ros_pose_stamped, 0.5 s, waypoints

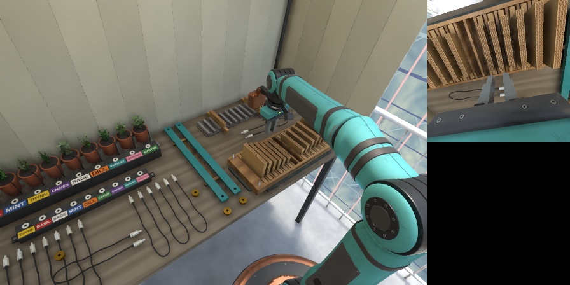R 586 -100 138, 0 -1 -100, -23 97 -1, 19. Base. Camera -26 397 805, 66 -27 -70, -36 -93 3
pose: {position: {x: 0.5862, y: -0.1000, z: 0.1380}, orientation: {x: 0.116, y: -0.993, z: 0.004, w: 0.001}}
gripper: {position: 0.0192}
base: {forward: 0.0000, left: 0.0000, turn_left: 0.000}

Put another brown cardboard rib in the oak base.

pose: {position: {x: 0.7685, y: -0.0030, z: 0.1249}, orientation: {x: 0.116, y: -0.993, z: 0.002, w: 0.000}}
base: {forward: 0.0000, left: 0.0002, turn_left: 0.000}
